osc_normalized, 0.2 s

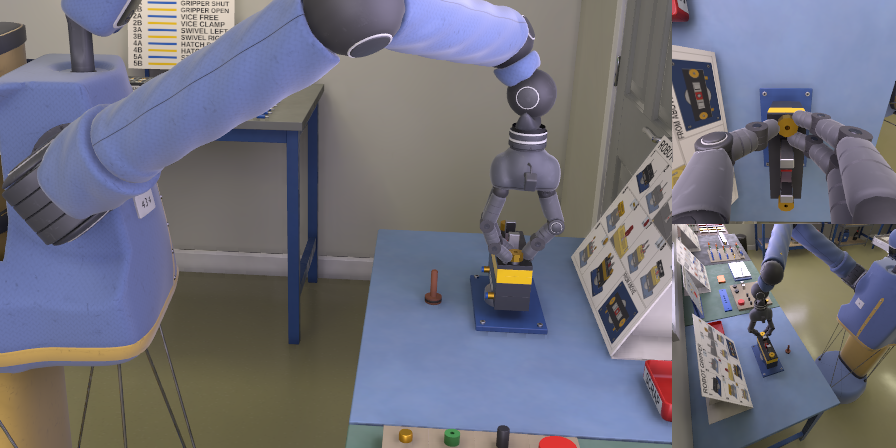R 793 -111 137, 0 1 -100, -99 14 0, 13, tips 0 -17 174, 15 20 177, -15 16 176. Base. Camera 500 -1492 680, -1 94 -34, 100 1 1

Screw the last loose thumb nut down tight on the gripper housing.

[-0.001, -0.004, 0.004, 0.001, 0.001, -0.403, 1.00, 0.000, -0.123, 0.074, 0.000, 0.108, 0.049, 0.000, 0.092, 0.043, 0.000, 0.000, 0.000]
